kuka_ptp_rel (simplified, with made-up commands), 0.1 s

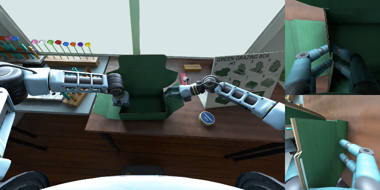R joints 52 57 -74 90 -61 48 -79, 498 -147 80, 12 76 -65, 0 -65 -76, 30, tips 19 -23 131, 19 23 131, -19 24 131, -19 -23 131. L joints 89 33 -115 102 -109 62 -13, 478 113 50, 20 0 -98, 1 -100 0, 0, tips 20 1 127, 19 -12 128, -19 -6 126, -19 6 126. Torso joints 727. Base. Head 0 54. Camera 127 -1 617, 59 0 -81, 0 -100 0

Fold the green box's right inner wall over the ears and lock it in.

R: PTP_REL {A1 2.40, A2 -0.37, A3 -3.28, A4 4.38, A5 -16.26, A6 0.13, A7 14.84}
R: GRIP(29.1)
